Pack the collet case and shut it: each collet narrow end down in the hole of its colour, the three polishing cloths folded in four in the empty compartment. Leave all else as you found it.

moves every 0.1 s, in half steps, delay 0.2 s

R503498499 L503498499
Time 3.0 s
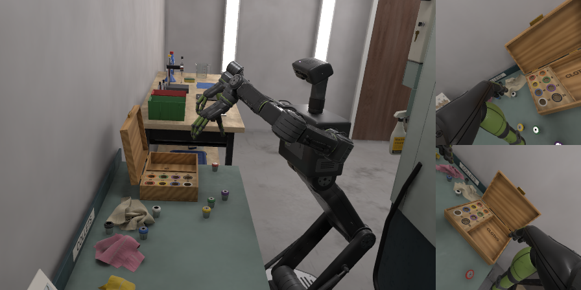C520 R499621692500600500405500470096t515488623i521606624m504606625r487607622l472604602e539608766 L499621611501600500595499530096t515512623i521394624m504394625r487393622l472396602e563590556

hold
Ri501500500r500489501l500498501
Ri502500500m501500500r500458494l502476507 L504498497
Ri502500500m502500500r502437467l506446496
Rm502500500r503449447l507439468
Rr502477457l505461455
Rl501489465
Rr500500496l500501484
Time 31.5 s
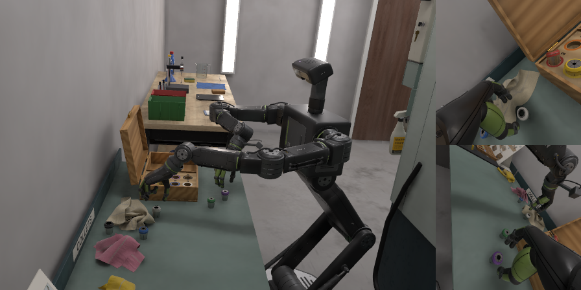C520 R520676621500600500433500426050t515514624i524579626m507579626r490540566l479539559e509626712 L453674579500600500600500495050t515486624i524421625m507421626r490460566l478461559e552625560

hold
R500508500 L503510504
R499520497 L502524505
R499528497 L501534507
R498532499 L501536507
R500534500 L504536505
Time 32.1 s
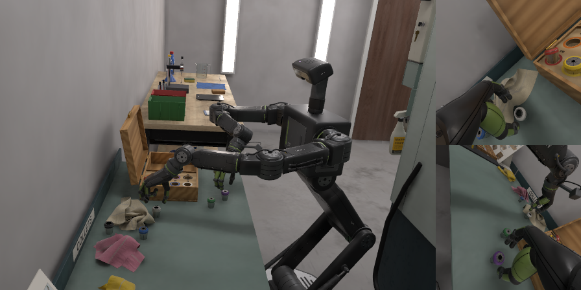C520 R520679620500600500433500425050t515514624i524579626m507579626r490540566l479539559e509628712 L453679579500600500600500495050t515486624i524421625m507421626r490460566l478461559e552627561

R502536501 L504534502
R501528498 L503528499
R500518500 L502518501
R502506501 L504508502
hold
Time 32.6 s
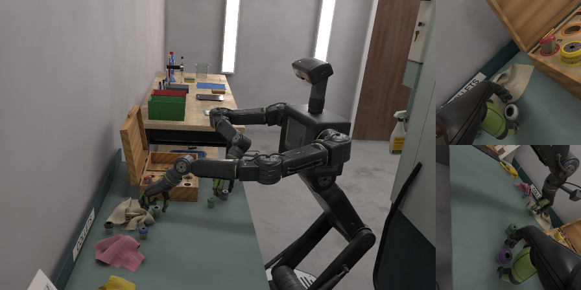C520 R519688620500600500433500425050t515514624i524579626m507579626r490540566l479539559e510633712 L453688580500600500600500495050t515486624i524421625m507421626r490460566l478461559e552631562

hold
R502498501
Rt500505500i500495500m500494500 Lt500495500i500505500m500506500
hold
Rt500505500i500494500m500494500 Lt500495500i500505500m500506500
Rt500504500i500494500m500494500 Lt500496500i500505500m500506500
Rt500504500i500494500m500494500 Lt500496500i500505500m500506500
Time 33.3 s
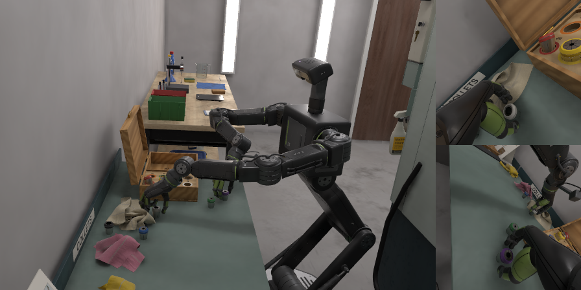C520 R519688620500600500433500425041t515518624i524575626m507574626r490540566l479539559e510633712 L453688580500600500600500495041t515482624i524425625m507426626r490460566l478461559e552631562

Rt500504500i500494500m500494500 Lt500496500i500505500m500506500
Rt500504500i500494500m500494500 Lt500501500i500505500m500506500
Rt500499500i500494500m500494500 Li500505500m500506500
Ri500494500m500494500 Li500505500m500506500
Rt500503499i500498499m500498499 Li500505500m500501499
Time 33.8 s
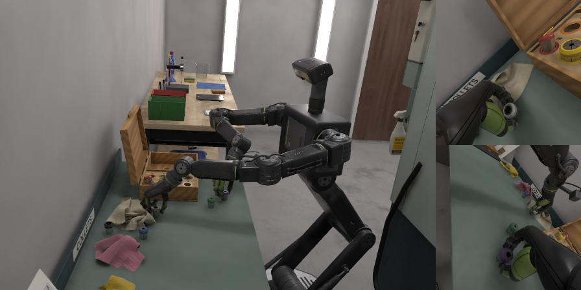C520 R519688620500600500433500425028t515523624i524566626m507565626r490540566l479539559e510633712 L453688580500600500600500495030t515479624i524433625m507435626r490460566l478461559e552631562

Rt500511498i500498499m499498498r500500498l500500499 Li500505500
Rt501517497i499497499m499497498r500500497l500500497 Li500505500
Ri499495499m499495498 Lt500495500i499501500m500502500
Ri499493498m500493498r500500497 Lt501488498i499503498m499505499r500500498l501500499
Ri499491497r500500497l501501498 Lt502482496i498506497m499508497r500500497l501500497
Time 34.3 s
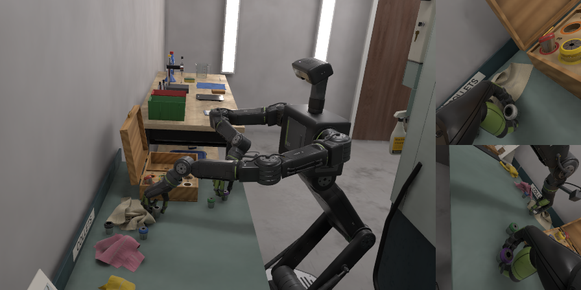C520 R519688620500600500433500425025t515525624i524565626m506564625r490540564l479540557e510633712 L453688580500600500600500495028t515481625i524439626m507437625r490460566l478461559e552631562

Rt501513497m500493497l501501498 Lt502481496i499509497m499508497
Rt501514497m500493497r500500497l500501498 Lt501485497r500500497l501500497
Rl500500498 Lt500488498i499508498m500506498r500500497
Rt501515497r500500497l500500498 Ll500500498
Rt501516496l500500498 Lm500505498r500500497l500500498
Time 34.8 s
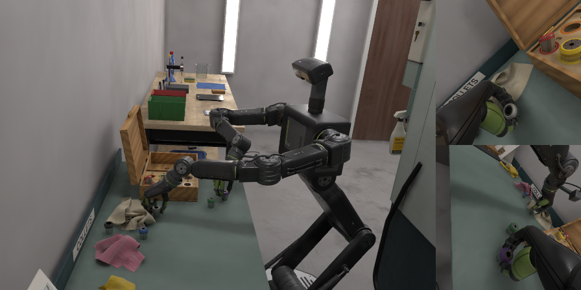C520 R519688620500600500433500425024t515524624i524564625m506563625r491540561l479541554e510633712 L453688580500600500600500495024t515478624i524438625m506439625r490460563l479461556e552632562

Rr499501498 Ll500500498
R502494501m500493497l500501499
R502482501t502517496i498491498l500501499 Lr500499498l500499498
R502464501r500501499
R502446501i498491497
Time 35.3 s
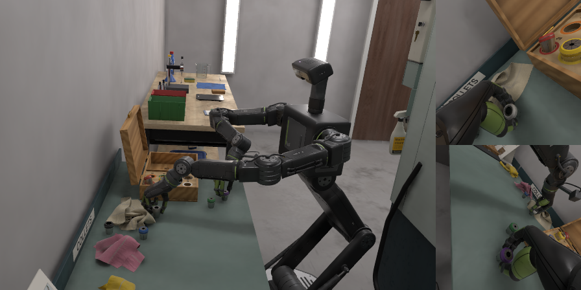C520 R519687620500600500433500425024t515525624i524564625m506563625r490541557l478541552e510632712 L453688580500600500600500495024t514478624i524439625m506439625r490460559l479460553e552631562

R501430503502500501500t502518495m499492497r500502499 Lr499499499l500499499
R491420504
R475418509
R447442519 Lr500499499
R422468526
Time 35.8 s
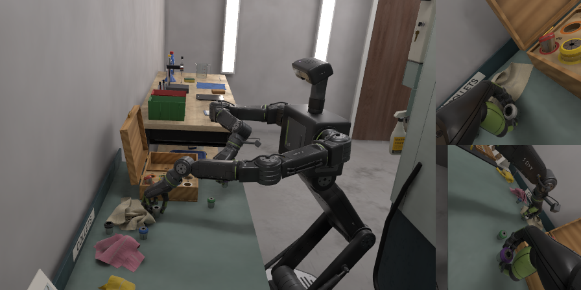C520 R517671621500600500433500426023t515525624i524564625m506563625r490542556l478542551e509624712 L453688580500600500600500495024t514478624i524439625m506439625r490459557l478459551e552631562

R410488531
R409494530
R410496528
R410496528497500501500e505500523 Le497504505
R411496529
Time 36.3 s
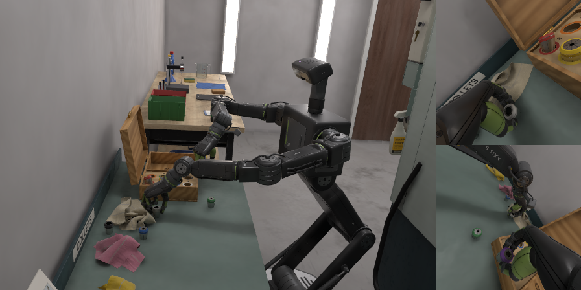C520 R492665629500600501433501425023t515525624i524564625m506563625r490543556l478542551e511620724 L453688580500600500600500495024t514478624i524439625m506439625r490458556l478459551e552631562

R412496528
R418496526
R428500524
R450516516
R476530507
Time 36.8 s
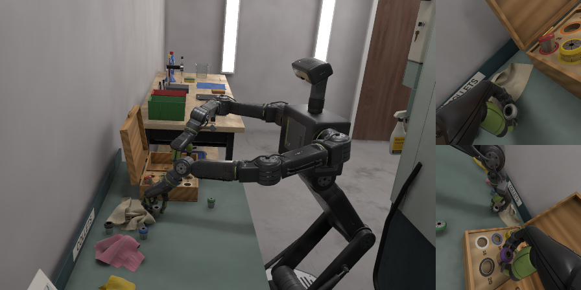C520 R468666637500600500433500426023t515525624i524564625m506563625r490543556l478542551e512621727 L453688580500600500600500495024t514478624i524439625m506439625r490458556l478459551e552632562

R492530502t501517495i499490497
R500520500
R504508500
R504500500
hold
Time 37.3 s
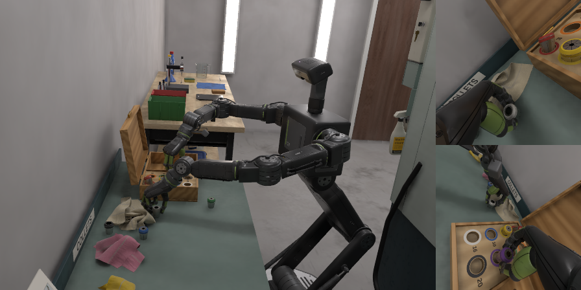C520 R465673638500600500433500425023t515525624i524564625m505562625r490543556l478542551e512624727 L453688580500600500600500495024t514478624i524439625m506439625r490458556l478459551e552632562

hold
hold
hold
R504496497
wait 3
R504502497
R506508497
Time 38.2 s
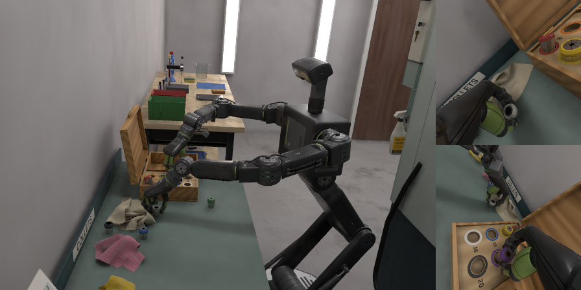C520 R465673637500600500433500426023t515525624i524564625m505562625r490543556l478542551e512624726 L453688580500600500600500495024t514478624i524439625m506439625r490458556l478459551e552632562

R506514497
R504512497
R503506499
hold
hold
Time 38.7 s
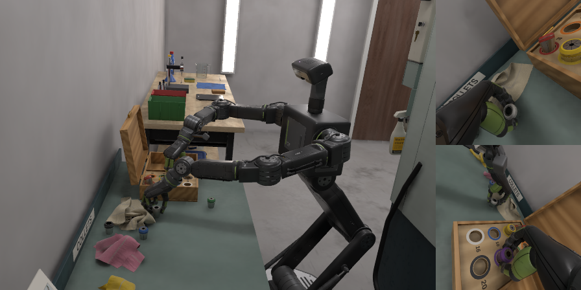C520 R465676637500600500433500426023t515525624i524564625m505562625r490543556l478542551e512626726 L453688580500600500600500495024t514478624i524439625m506439625r490458556l478459551e552632562

Rt501517496i498489497
R503498499t500513497i498492498m501495498
R504498502t500504499i499497499m500498499
R505498503t500499500i500501500m500501500
R505496503t500497500i500503500m499503500
Rt500496500i500505500m500505500
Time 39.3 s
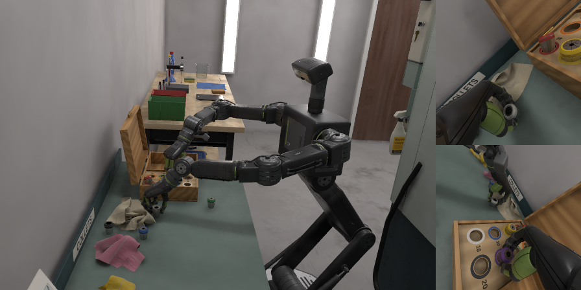C520 R466676637500600500433500426026t515523624i524565626m506563625r490543556l478542551e512626726 L453688580500600500600500495024t514478624i524439625m506439625r490458556l478459551e552632562

R504494502t501496500i500507500m500509500r500500503l500499501
R504494502t501498500i500505500r500499504l501498505
R503490499t500501500m501504500r500498507l500499504
R503486499t500502500m501500500r500499504l500499503
R503482499r500501503l500500502
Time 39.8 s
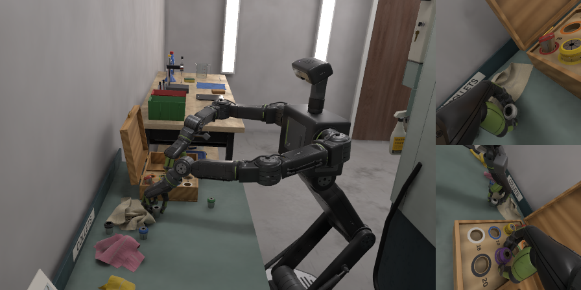C520 R466676637500600500433500426038t515519624i524572626m506572625r490542559l479540554e512626727 L453688580500600500600500495024t514478624i524439625m506439625r490458556l478459551e552632562

R503480499r500500502
R503472499r500500502l500500502
R504466502
R502476501r500500502l500500502
Rr500499501
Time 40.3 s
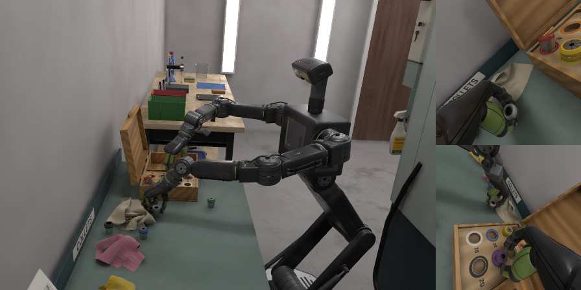C520 R466670637500600500433500426036t515521624i524572626m507572625r490541564l478540557e512624727 L453688580500600500600500495024t514478624i524439625m506439625r490458556l478459551e552632562

R503498499r500499501l501500501
hold
R506496501t500494500i500506500m500506500
R520492502t500493500i500507500m500508500l500499501
R535488503
R553490495
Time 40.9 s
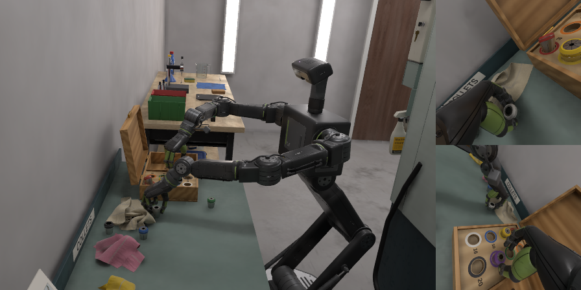C520 R466668637500600500433500426041t515519624i524575626m507575626r490540566l479540559e512622727 L453688580500600500600500495024t514478624i524439625m506439625r490458556l478459551e552632562

R565494485
R580500475
R591504467
R590508456
R582512445
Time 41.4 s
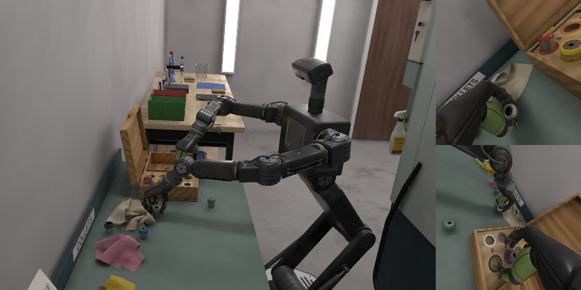C520 R483667634499600500433499426050t515515624i524579626m507580625r490540566l478539560e512621728 L453688580500600500600500495024t514478624i524439625m506439625r490458556l478459551e552632562

R568516430
R552518421
R539518419
R530518423
R524518438
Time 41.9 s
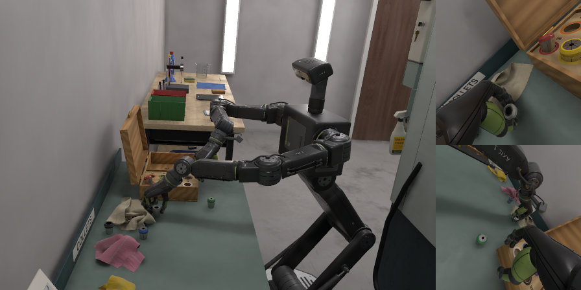C520 R501671616500600500433500425050t515515624i524579626m507580625r490540566l478539560e509623709 L453688580500600500600500495024t514478624i524439625m506439625r490458556l478459551e552632562

R518520455500500500500
R511520476
R504518493
R502510501
hold
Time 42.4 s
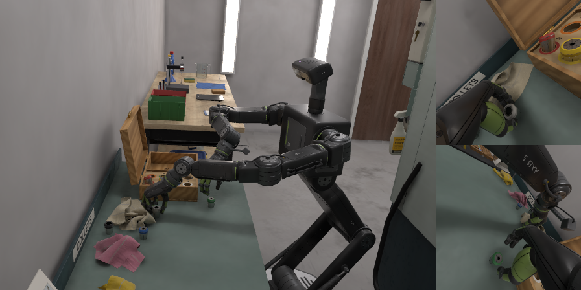C520 R506677602500600500433500425050t515515624i524579626m507580625r490540566l478539560e509626698 L453688580500600500600500495024t514478624i524439625m506439625r490458556l478459551e552632562

hold
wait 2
R501498503
R500498504
hold
hold
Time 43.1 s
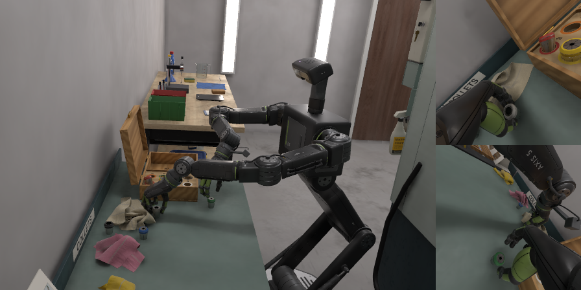C520 R506678603500600500433500425050t515515624i524579626m507580625r490540566l478539560e509627698 L453688580500600500600500495024t514478624i524439625m506439625r490458556l478459551e552632562

hold
R500512500
R499526502
R499536502
R499536502
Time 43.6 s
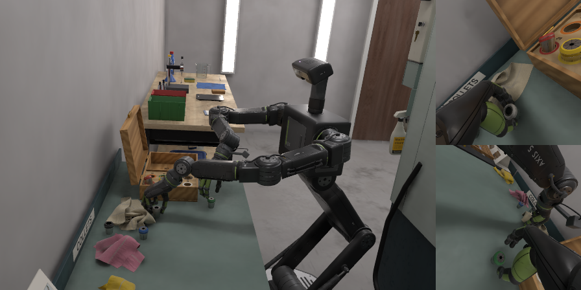C520 R505681603500600500433500425050t515515624i524579626m507580625r490540566l478539560e509628698 L453688580500600500600500495024t514478624i524439625m506439625r490458556l478459551e552632562

R502530501
R502518501
R502508501
hold
R502498501
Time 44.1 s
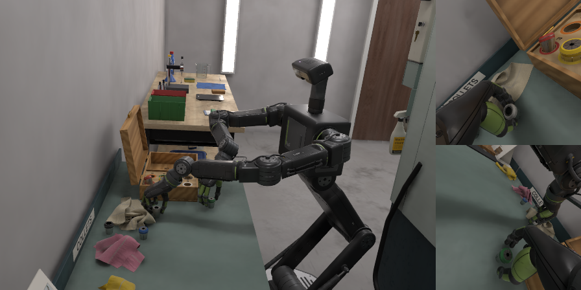C520 R505688603500600500433500425050t515515624i524579626m507580625r490540566l478539560e510632698 L453688580500600500600500495024t514478624i524439625m506439625r490458556l478459551e552632562

hold
Rt500506500i500495500m500495500
hold
Ri500494500m500495500
Rt500504500i500494500m500495500
Rt500503500i500494500m500495500
Rt500503500i500494500m500495500
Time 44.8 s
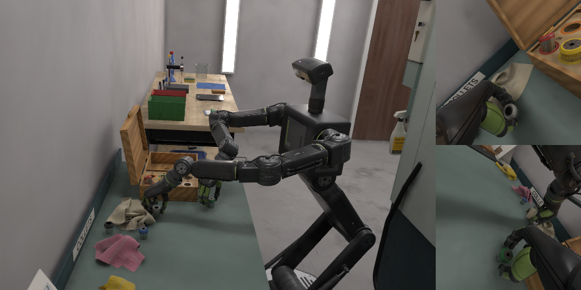C520 R505688603500600500433500425039t515520624i524573626m507574625r490540566l478539560e510632698 L453688580500600500600500495024t514478624i524439625m506439625r490458556l478459551e552632562

Rt500504500i500494500m500495500
Ri500494500m500495500
Rt500499500i500494500m500494500
Ri499499500m500494500
Rm500494500
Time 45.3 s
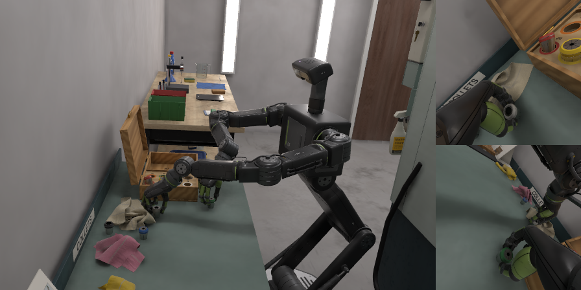C520 R505688603500600500433500425028t515523625i524565626m507566626r490540566l478539560e510632698 L453688580500600500600500495024t514478624i524439625m506439625r490458556l478459551e552632562

Rm500494500
Rt500506499i500495499m500498499l501500499
Rt500513498i500492498m499497498r500500498l501501498
Rt501518496i499490497m499495496r500500497l501500497
Rt501514497i499493498m500495497r500500497l501500497
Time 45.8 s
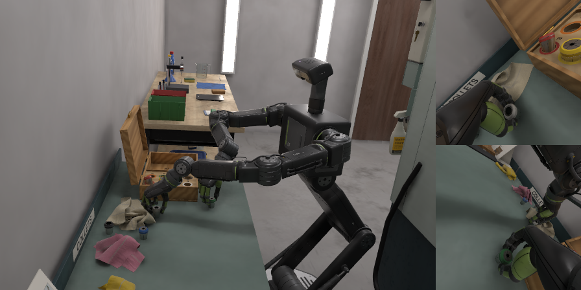C520 R505688603500600500433500425026t515521624i524563626m507561626r490540566l479539559e510632698 L453688580500600500600500495024t514478624i524439625m506439625r490458556l478459551e552632562

Rr500500497l501500497
Rr500500497
Rr500500497l500500498 Lt502487497i498507498r500499499
hold
Rr500500497l500500498
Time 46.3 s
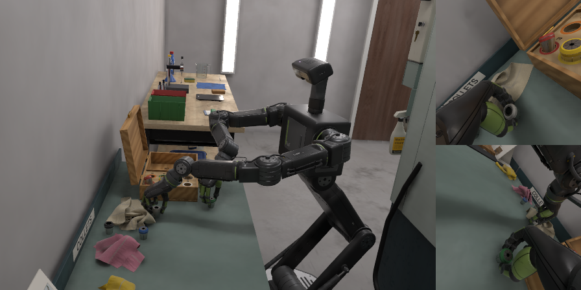C520 R505688603500600500433500425024t515523624i524563626m507561625r490540561l480539555e510632698 L453688580500600500600500495024t514478624i524439625m506439625r490458556l478459551e552632562

R502494501
R502480501
R501462503t502513498i498492498r499501498l500501499
R502444505
R501434512t502513497l500501499
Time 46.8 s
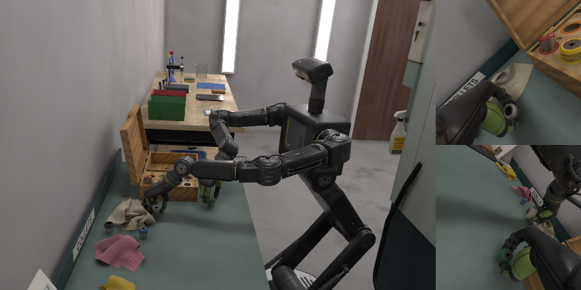C520 R505686603500600500433500425024t515523624i524563626m507561625r491540558l479539553e509630698 L453688580500600500600500495024t515478624i523438626m506439625r490457556l478459551e552632562

R490430531t502515496i499491497r500502499l500501499
R479434555t502517496i499490497m499494498
R473448574t502518495i498489496m499493497l500501499
R468462585r500501499 Lt500487497
R457470584
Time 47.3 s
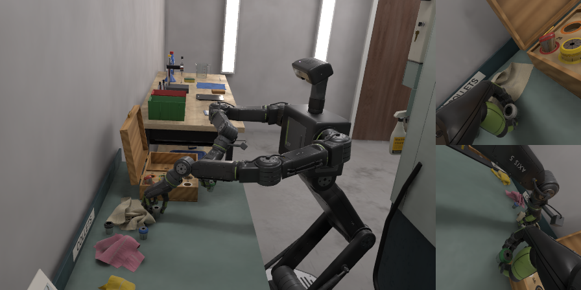C520 R502669611500600500433499426024t515523624i524563626m506561625r490542556l478541551e509621709 L453688580500600500600500495024t515478624i523438626m506439625r490457556l478459551e552632562

R446474575
R430480558
R417484539
R410488524
R407492516
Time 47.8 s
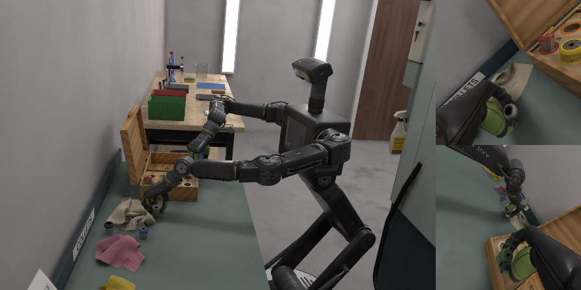C520 R486663631500600500433500426023t515524624i524563626m506561625r490543556l478542551e512620726 L453688580500600500600500495024t514478624i523438626m506439625r490457556l478459551e552632562

R407494513
R410496510
R417504510
R432514508
R460530506
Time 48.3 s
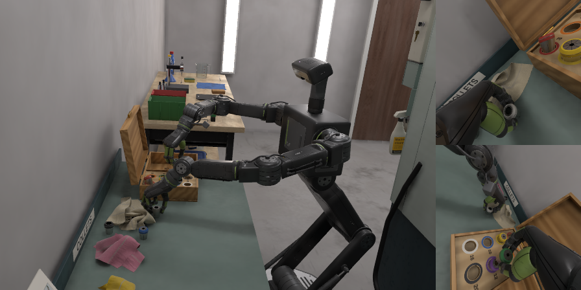C520 R460663635500600500433500426023t515524624i524563626m506561625r490543556l478542551e510621721 L453688580500600500600500495024t514478624i523439625m506439625r490457556l478459551e552632562

R487540502
R500536500
R504522500
R504508500
hold
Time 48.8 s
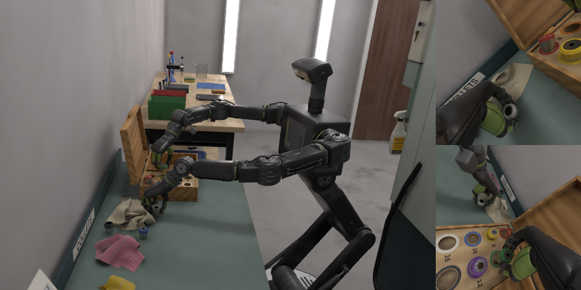C520 R452671636500600500433500426023t515524624i524563626m506561625r490543556l478542551e510625719 L453688580500600500600500495024t514478624i523439625m506439625r490457556l478459551e552632562

hold
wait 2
Rt501517496m500494498
R503496499
R504496497
hold
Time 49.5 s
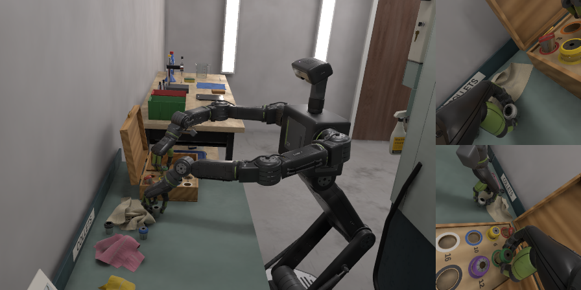C520 R452673636500600500433500426023t515524624i524563626m506561625r490543556l478542551e510625719 L453688580500600500600500495024t514478624i523439625m506439625r490457556l478459551e552632562

hold
hold
R503502499
R504508497
R504514497
R503512499 Lt500487498
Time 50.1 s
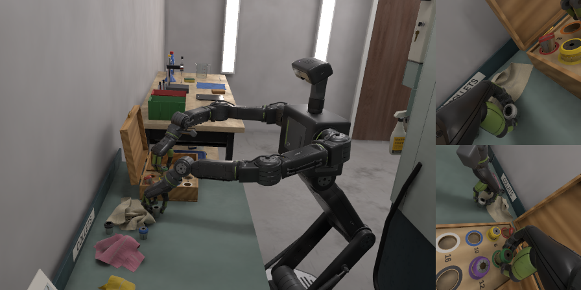C520 R452674636500600500433500426024t515524624i524563626m506561625r490543556l478542551e510626718 L453688580500600500600500495024t514478624i523439625m506439625r490457556l478459551e552632562

hold
hold
hold
R504498502t501513497i499491497m500495498
R505498503t500504499i500497499m500498499
